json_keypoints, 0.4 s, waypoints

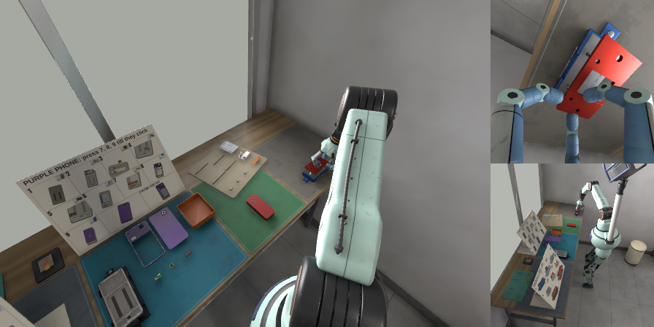R 287 -575 44, 13 0 -99, 99 0 13, 32, tips 0 -22 131, 22 12 131, -22 12 131. Base. Camera 27 155 768, 50 -47 -72, -69 -73 0
{"arm": {"points": [271.5, -575.0, 163.0, 261.4, -575.3, 40.6, 313.2, -575.5, 47.5], "thumb": [0.0, -22.0, 131.2], "index": [22.0, 12.4, 131.2], "middle": [-21.7, 12.5, 131.4]}, "base": [0.0, 0.0, 0.000]}

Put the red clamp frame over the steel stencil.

{"arm": {"points": [270.2, -574.8, 153.7, 266.1, -575.9, 32.3, 303.0, -576.0, 36.8], "thumb": [0.0, -20.0, 130.2], "index": [6.0, 10.3, 123.2], "middle": [-5.8, 10.0, 123.4]}, "base": [-0.1, -0.1, 0.000]}
